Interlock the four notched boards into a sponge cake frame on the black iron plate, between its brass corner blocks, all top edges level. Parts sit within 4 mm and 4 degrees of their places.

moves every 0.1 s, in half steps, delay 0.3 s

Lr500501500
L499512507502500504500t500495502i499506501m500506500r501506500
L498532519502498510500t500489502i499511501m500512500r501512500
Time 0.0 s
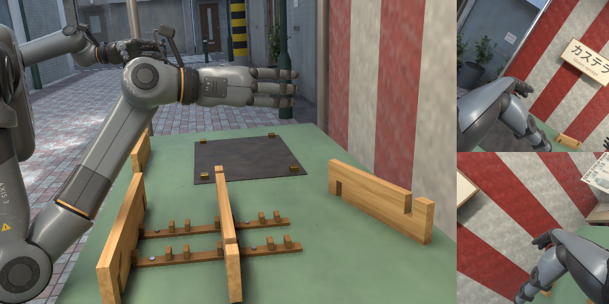C517 R514526439562516577577505437096t517487622i529606624m506607625r482607621e413582385 L436516559567522429425518436096t517513622i529394623m506393625r482393621e303524545

L500560524503498516500i499512501m500512500r501512500
L508586523506500522500t500489500i499512500m500512500r501512500
L518600511505502526500t500490500i499512500m500512500r501512500e520460528
L528604498504502527500t500490500i499511500m500512500r501512500e530448537
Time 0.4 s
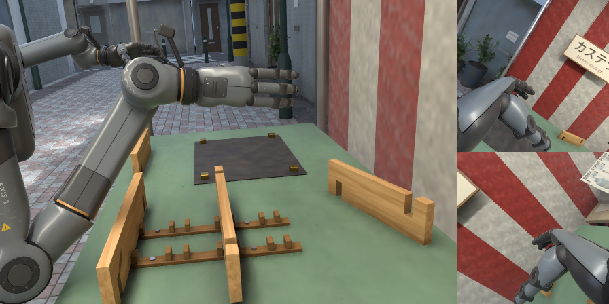C517 R514526439562516577577505437096t517487622i529606624m506607625r482607621e413582385 L436521562566526430425516436086t517505624i528403625m506402625r483402621e303523546

L536600483504504527500t500489500i499510500m500511500r501510500e544444543
L544594471504506527500t500490500i500505500m500505500r500505500e563430550
L542580467505506524500t500501500i500501500m500501500r500503500
L536556468504504518500t500492499i500506499m500504499
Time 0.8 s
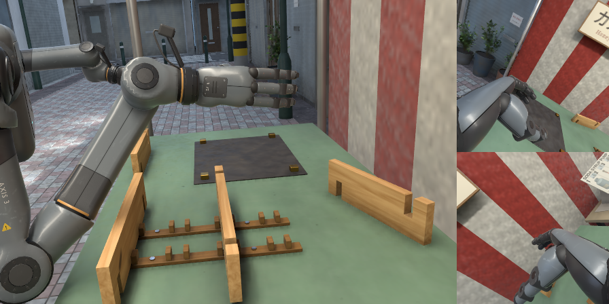C517 R514526439562516577577505437096t517487622i529606624m506607625r482607621e413583385 L440543563559540429422503437059t517493624i527418625m506417625r484417621e307516551

L530540470504504514500t500499500i500501500m500502500
L528538470503504512500t500495500i500504500m500502500
L526534475505502511500t500501500i500498500e559458519
L520524482504502509500e543470513
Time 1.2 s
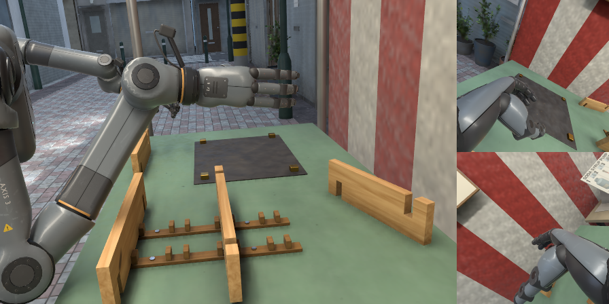C517 R514526439562516577577505437096t517487622i529606624m506607625r482607621e413583385 L448558556548550428420492441046t517485624i526424624m506422624r485421621e321503561

L514518487503500507500t500501500e528484509
L514516487505500506500m500499500e521496508
L514514483504502505500e519508509
L516512482503502505500e513518509
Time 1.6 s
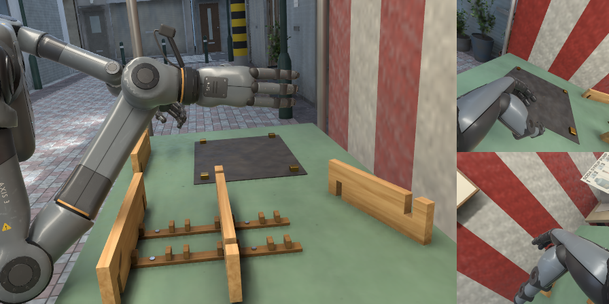C517 R514526439562516577577505437096t517487622i529606624m506607625r482607621e413582385 L453565551542555428419487443046t517485624i526423624m506422624r485421621e333495565

L515516480503502505500e509530509
L516518477503502505500e504544509
L532524461507504510500e517586512
L555532437514508516500e535622514
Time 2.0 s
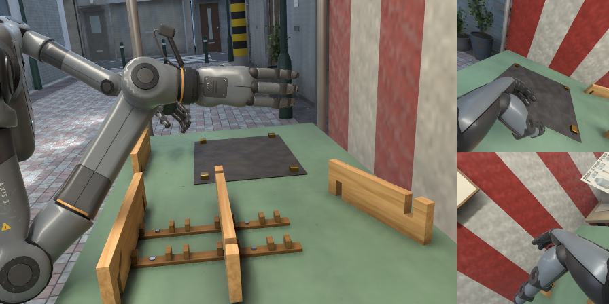C517 R514526439562516577577505437096t517487622i529606624m506607625r482607621e413582385 L457568547539559429419485444046t517485624i526422624m506422624r485421621e337497567

L567530421519508518500
L570522413521508517500
L565510408526506512500
L563498403529506511500
